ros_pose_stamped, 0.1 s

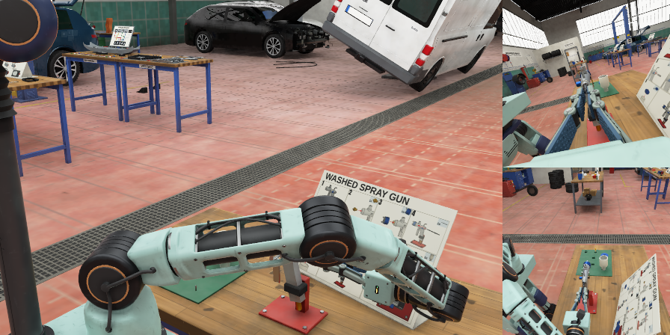R 477 -154 174, 0 100 0, 100 0 -1, 8. Base. Camera -471 -679 743, 75 58 -31, 61 -79 0
pose: {position: {x: 0.4771, y: -0.1539, z: 0.1740}, orientation: {x: -0.503, y: -0.498, z: -0.495, w: 0.503}}
gripper: {position: 0.0078}
base: {forward: 0.0000, left: 0.0000, turn_left: 0.000}

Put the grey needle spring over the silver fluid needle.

pose: {position: {x: 0.4763, y: -0.1476, z: 0.1740}, orientation: {x: -0.503, y: -0.498, z: -0.495, w: 0.503}}
gripper: {position: 0.0000}
